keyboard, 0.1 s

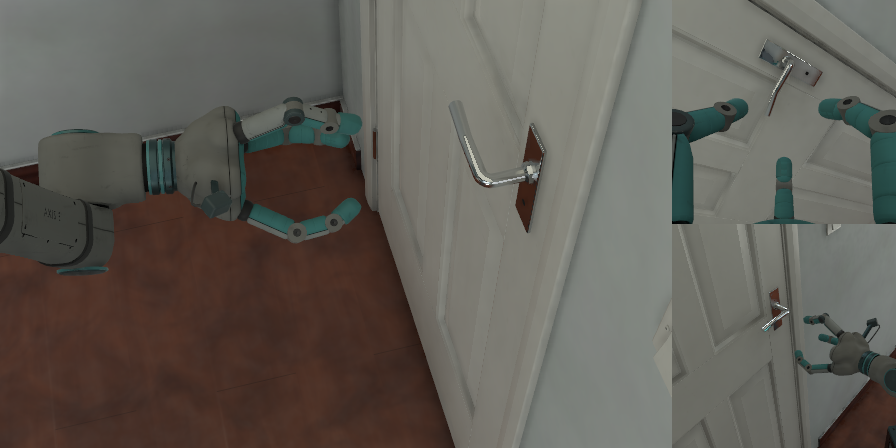R -31 895 698, 99 12 12, -12 99 1, 90, tips 0 -56 179, 47 27 179, -47 28 179. Camera 1918, -3 83 56, 100 4 0

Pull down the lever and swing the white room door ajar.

> d3 f3 w2 k1 q1 l4 x9 thumb 0 1 0 index -4 -1 0 middle 3 -1 0
